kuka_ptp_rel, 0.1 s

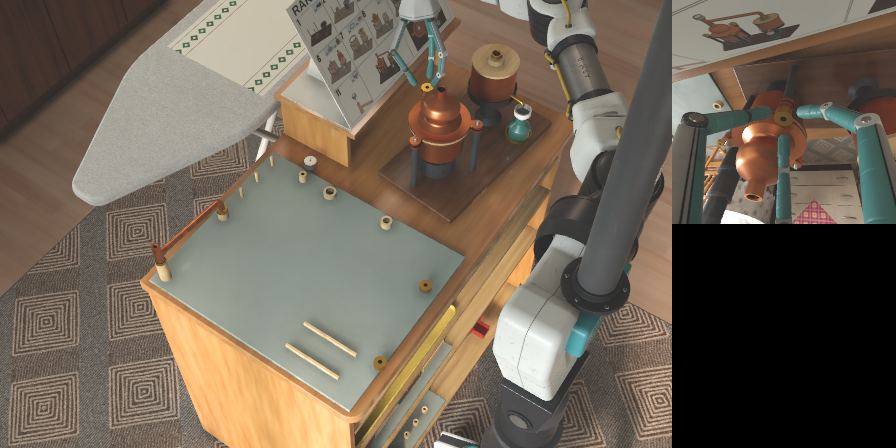R joints 96 53 -107 55 113 -98 136, 550 -525 205, -28 22 -93, -70 -71 5, 36, tips 0 -24 199, 21 12 199, -21 12 199. Torso joints 441. Base. Camera -146 678 1615, 37 -45 -81, -81 -58 -4

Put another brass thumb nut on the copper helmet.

PTP_REL {A1 -0.85, A2 -0.14, A3 -0.08, A4 -0.18, A5 0.05, A6 0.79, A7 -0.23}
SET_torso({t1 7.9})
